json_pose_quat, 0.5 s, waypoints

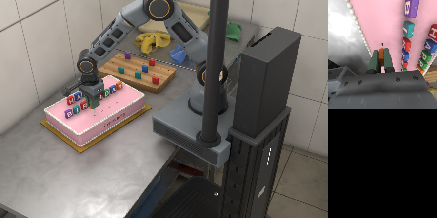R 394 294 131, 1 0 -100, 100 -5 1, 11. Base. Camera -643 1088 1082, 52 -60 -61, -76 -65 0
{"arm": {"position": [0.394, 0.294, 0.131], "rotation": [0.002, 0.726, 0.688, 0.002], "gripper": 0.011}, "base": [0.000, 0.000, 0.000]}

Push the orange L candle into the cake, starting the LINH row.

{"arm": {"position": [0.394, 0.293, 0.105], "rotation": [0.002, 0.725, 0.688, 0.002], "gripper": 0.000}, "base": [0.000, 0.000, 0.001]}
